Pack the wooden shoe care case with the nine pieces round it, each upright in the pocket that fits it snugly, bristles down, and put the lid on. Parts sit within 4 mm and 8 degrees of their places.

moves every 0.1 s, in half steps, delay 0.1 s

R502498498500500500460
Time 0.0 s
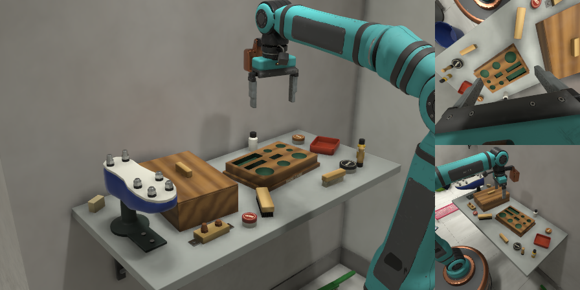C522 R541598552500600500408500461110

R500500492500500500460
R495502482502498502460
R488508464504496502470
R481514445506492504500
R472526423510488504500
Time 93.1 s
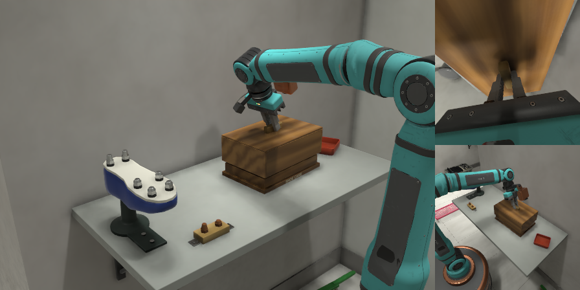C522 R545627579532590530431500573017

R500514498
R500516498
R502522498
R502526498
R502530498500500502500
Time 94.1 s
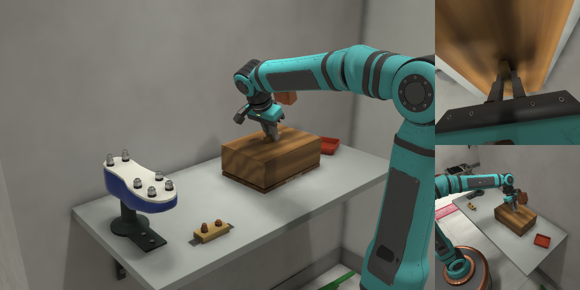C522 R545635579531590530431500573017

R502504500
R502512500
R502514500
R500512498
R500512498500500500500
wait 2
R500504498500500500515
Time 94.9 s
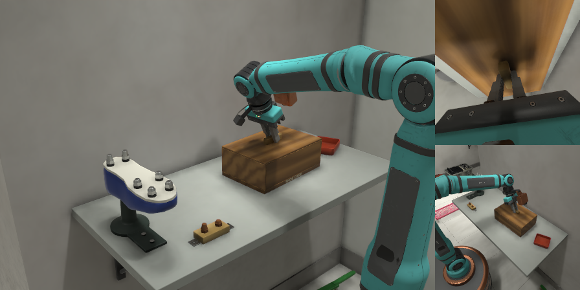C522 R545636579531590530431500573017

R500498498
R500494498
hold
R502494498
hold
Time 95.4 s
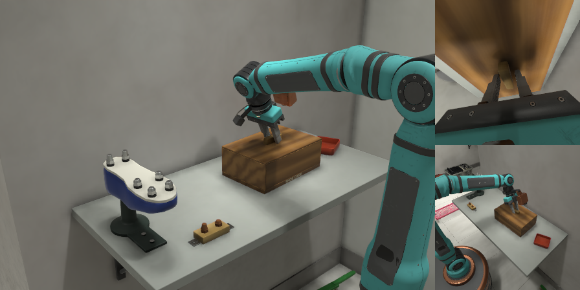C522 R545636579532590530431500573032

hold
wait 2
R500486496
R496472494500500500540
R492446490500500500540
R489424486500500500540
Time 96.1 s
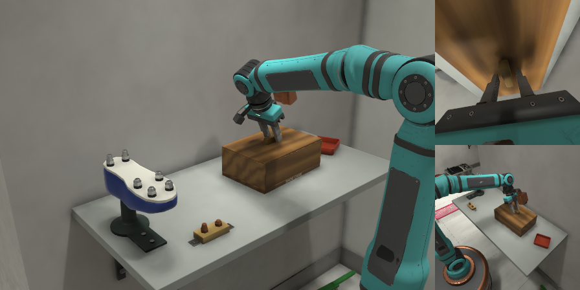C522 R545634579531590530431500573047

R485398483500500500540
R483384481500500500523
R483386481
R485400483
R489426486
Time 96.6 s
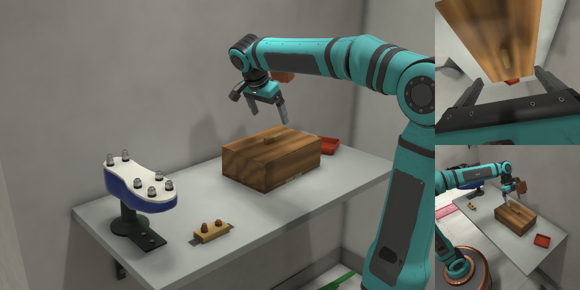C522 R542614576531590530431500573110

R494450490
R498474496
R500488498
hold
hold
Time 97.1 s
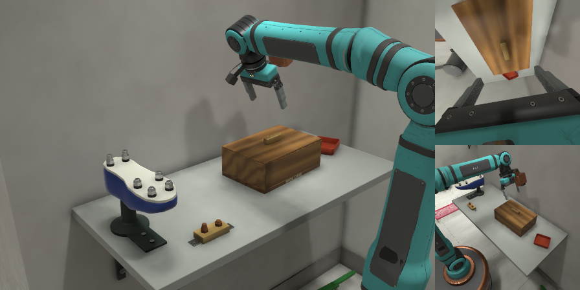C522 R540604574532590530431500573110

hold
hold
hold
hold
hold
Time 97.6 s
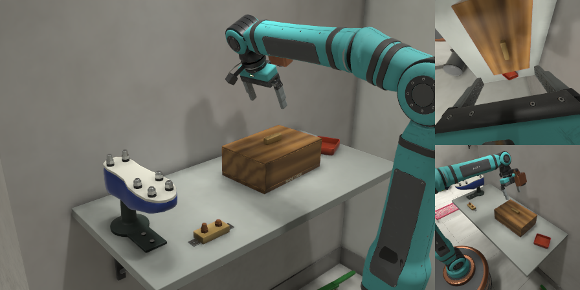C522 R540604574532590530431500573110

hold
hold
hold
hold
hold
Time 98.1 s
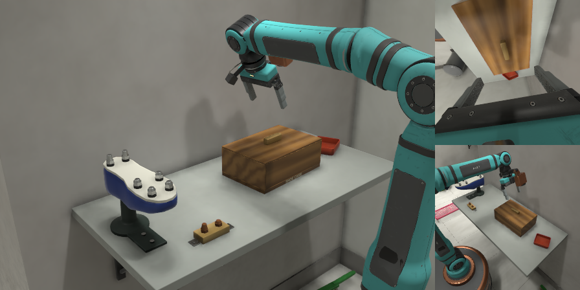C522 R540604574532590530431500573110

done
